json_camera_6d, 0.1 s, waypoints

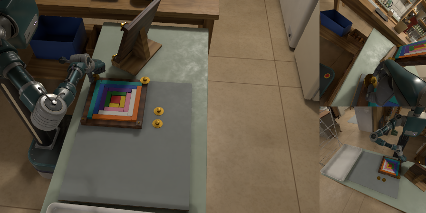R -313 -144 1467, 2 62 78, 25 -76 60, 15, tips 17 25 107, 17 66 108, 6 44 66, -10 41 59, -22 41 53. Base. Camera 1144, -1 -59 -81
{"arm": {"position": [-0.313, -0.144, 1.467], "rotation": [-0.968, -0.185, 0.170, 0.250, -0.760, 0.600], "gripper": 0.015, "thumb": [0.017, 0.025, 0.107], "index": [0.017, 0.066, 0.108], "middle": [0.006, 0.044, 0.066], "ring": [-0.010, 0.041, 0.059], "little": [-0.022, 0.041, 0.053]}, "base": [0.000, 0.000, 0.000]}

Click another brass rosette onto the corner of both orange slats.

{"arm": {"position": [-0.312, -0.145, 1.465], "rotation": [-0.968, -0.186, 0.168, 0.250, -0.761, 0.598], "gripper": 0.015, "thumb": [0.018, 0.027, 0.107], "index": [0.017, 0.067, 0.108], "middle": [0.006, 0.044, 0.071], "ring": [-0.010, 0.040, 0.064], "little": [-0.021, 0.040, 0.057]}, "base": [0.000, 0.000, 0.000]}
